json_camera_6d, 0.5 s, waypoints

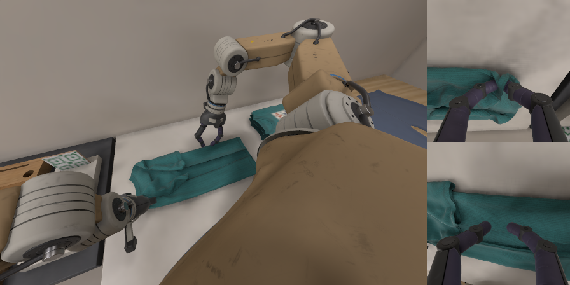R -24 4 562, -20 76 62, 91 -9 40, 22, tips 0 -19 146, 0 20 147. L -222 195 452, -15 30 94, -94 26 -23, 0, tips 0 9 146, 0 -8 146. Base. Head -54 49. Camera 498, 0 -65 -76
{"right": {"position": [-0.024, 0.004, 0.562], "rotation": [-0.357, -0.649, 0.671, 0.912, -0.089, 0.399], "gripper": 0.022, "thumb": [0.000, -0.019, 0.146], "index": [0.000, 0.020, 0.147]}, "left": {"position": [-0.222, 0.195, 0.452], "rotation": [0.311, 0.918, -0.246, -0.939, 0.257, -0.227], "gripper": 0.000, "thumb": [0.000, 0.009, 0.146], "index": [0.000, -0.008, 0.146]}, "base": [0.000, 0.000, 0.000], "head": [-0.949, 0.862]}

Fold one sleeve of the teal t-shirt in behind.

{"right": {"position": [-0.084, -0.008, 0.571], "rotation": [-0.347, -0.702, 0.622, 0.867, 0.014, 0.499], "gripper": 0.022, "thumb": [0.000, -0.020, 0.146], "index": [0.000, 0.020, 0.147]}, "left": {"position": [-0.222, 0.195, 0.452], "rotation": [0.311, 0.918, -0.246, -0.939, 0.258, -0.227], "gripper": 0.000, "thumb": [0.000, -0.002, 0.140], "index": [0.000, 0.009, 0.138]}, "base": [0.000, 0.000, 0.000], "head": [-0.942, 0.862]}
